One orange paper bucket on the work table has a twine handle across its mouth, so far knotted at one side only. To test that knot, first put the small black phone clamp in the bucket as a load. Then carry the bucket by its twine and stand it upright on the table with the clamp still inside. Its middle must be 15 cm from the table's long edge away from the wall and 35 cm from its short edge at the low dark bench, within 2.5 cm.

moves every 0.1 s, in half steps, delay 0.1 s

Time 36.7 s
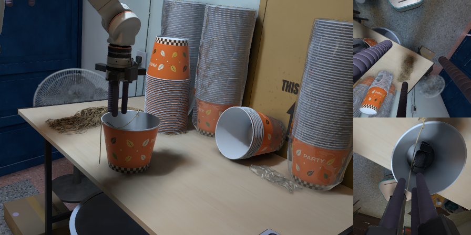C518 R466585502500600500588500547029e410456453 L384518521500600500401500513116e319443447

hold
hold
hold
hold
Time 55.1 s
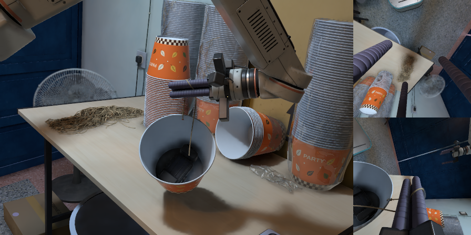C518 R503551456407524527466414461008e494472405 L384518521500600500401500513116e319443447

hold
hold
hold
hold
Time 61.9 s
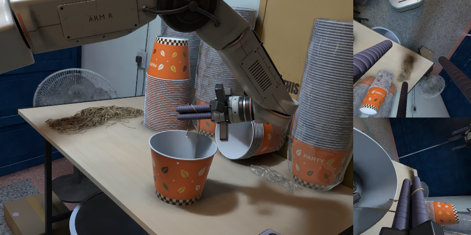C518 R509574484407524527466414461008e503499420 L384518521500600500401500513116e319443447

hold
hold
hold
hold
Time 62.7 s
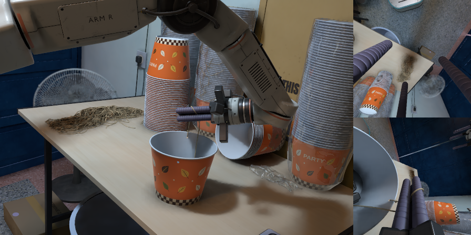C518 R509574484407524527466414461008e503500421 L384518521500600500401500513116e319444447

hold
hold
R496498499488504498500
R496500499474508495500
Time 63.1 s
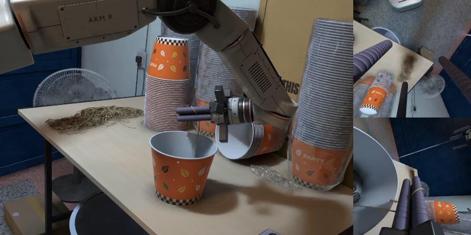C518 R509574484407525527466414462008e503500421 L384518521500600500401500513116e319444447

R496502499455514491500
R499504497435522486500e461446546
R501504498426530483500
R499506496424534482510e441444560
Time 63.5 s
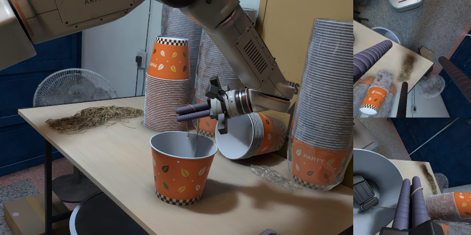C518 R509576484413542527457410503008e497490426 L384518521500600500401500513116e319443447

R499504496426540483505
R501504496430546482518e431456561
R503502497434550482500
R503500497435554480523
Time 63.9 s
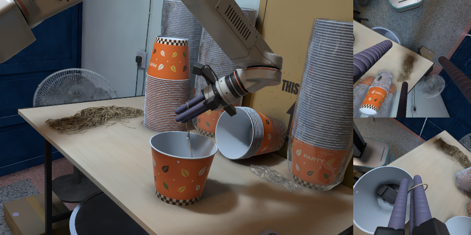C518 R510577483428566522459434563013e483477439 L384518521500600500401500513116e319443447

R503498497440558477500e417472558
R501498496445560477512
R501498496449564476500
R503496497453566476512e412496554
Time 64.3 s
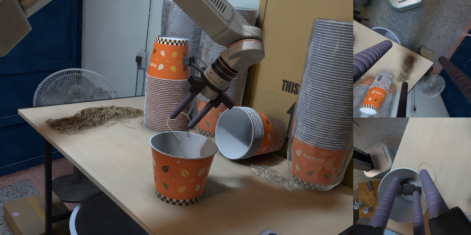C518 R511577483450585516489476596052e465470451 L384518521500600500401500513116e319443447

R506490496460564476500
R506480496468558476512
R510458495479542482500e443496519
R513438494489524490512e468488502
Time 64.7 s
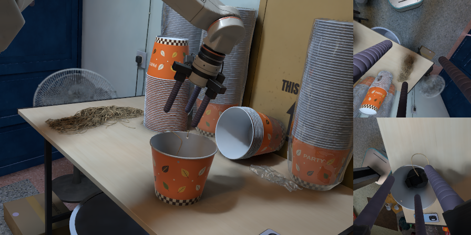C518 R512574483472596509532501595077e446468460 L384518521500600500401500513116e319443447

R515426493495510496500e490478486
R515422493498502499512e503476478
R511440493500500500500e506484481
R506460496e506492489
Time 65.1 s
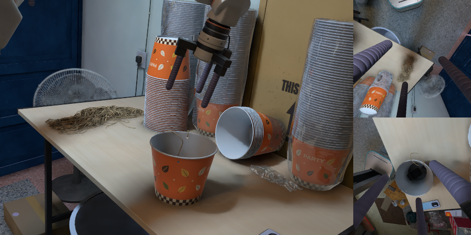C518 R516559482476597507540503592102e441464457 L384518521500600500401500513116e319443447

R501480498
hold
hold
R499498497
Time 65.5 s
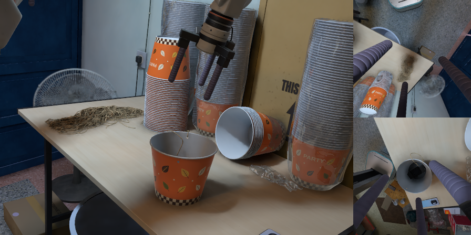C518 R517556481475597507540503592102e441462455 L384518521500600500401500513116e319443447

hold
hold
hold
hold
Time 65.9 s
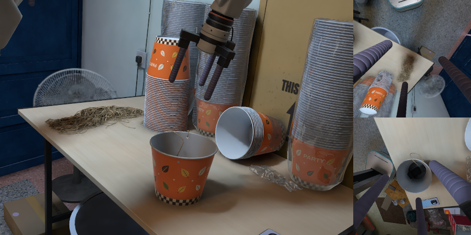C518 R517556481475597507540503592102e442462455 L384518521500600500401500513116e319443447

hold
hold
hold
hold
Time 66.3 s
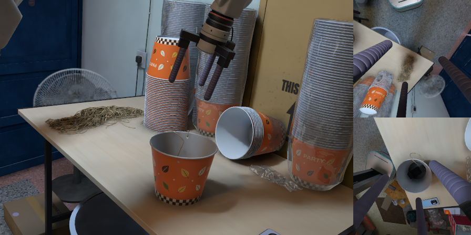C518 R517556481475597507540503592102e442462455 L384518521500600500401500513116e319443447

hold
hold
hold
hold
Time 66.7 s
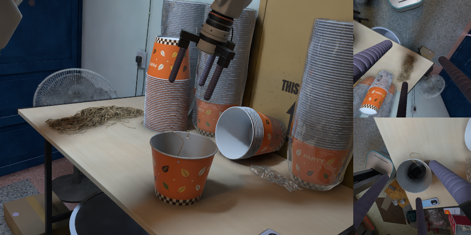C518 R517556481475597507540503592102e442462455 L384518521500600500401500513116e319443447

hold
hold
hold
hold
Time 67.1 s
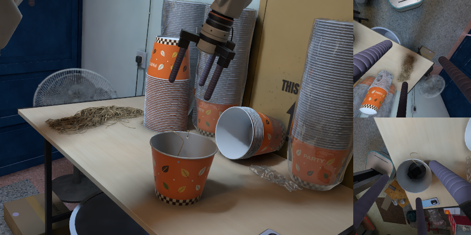C518 R517556481475597507540503592102e442462455 L384518521500600500401500513116e319443447

done
